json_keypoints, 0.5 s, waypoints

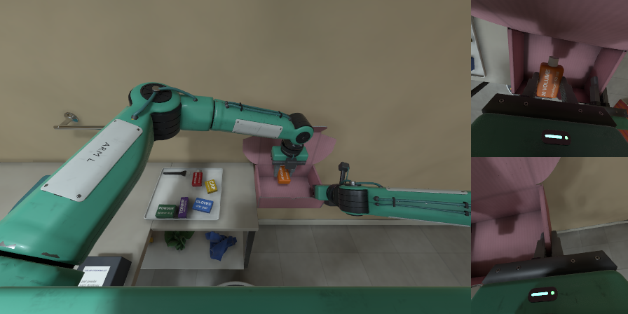R 516 -333 84, 66 0 -75, 0 -100 -1, 9. L 535 -182 158, 0 0 -100, -1 -100 0, 43. Base. Head 0 47. Camera 135 -4 679, 68 0 -73, 0 -100 0
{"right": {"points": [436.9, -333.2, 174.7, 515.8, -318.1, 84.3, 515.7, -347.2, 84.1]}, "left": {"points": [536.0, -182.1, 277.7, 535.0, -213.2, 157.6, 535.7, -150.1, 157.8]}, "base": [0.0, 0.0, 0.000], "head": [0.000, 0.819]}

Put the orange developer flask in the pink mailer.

{"right": {"points": [436.7, -332.8, 175.3, 515.8, -321.9, 85.1, 515.7, -341.9, 84.9]}, "left": {"points": [541.7, -216.5, 272.8, 541.8, -243.5, 152.9, 542.2, -190.2, 152.7]}, "base": [0.1, 0.0, 0.000]}
